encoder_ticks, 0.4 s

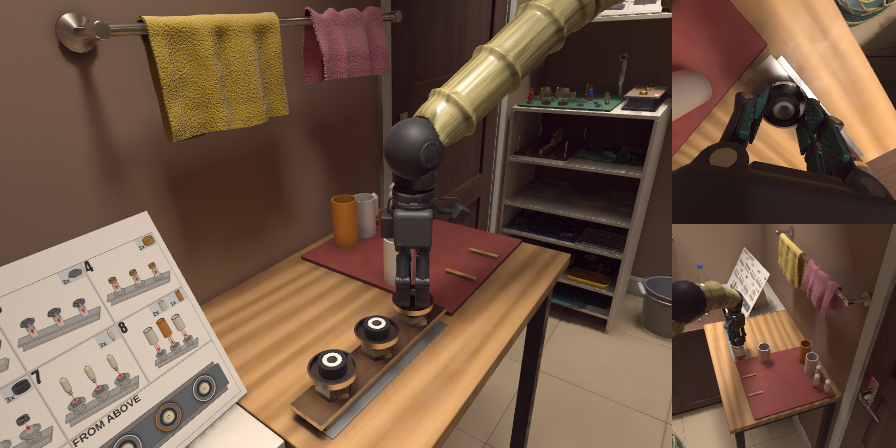R joints 137 17 42 107 -48 -57 36, 682 -18 921, 0 -1 -100, -36 93 -1, 48. Torso joints 499. Camera 444 556 1315, 50 -76 -41, -85 -53 -6
3607,2239,2526,3267,1506,1403,2456,48,499

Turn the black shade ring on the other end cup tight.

3533,2306,2630,3268,1400,1326,1927,48,499
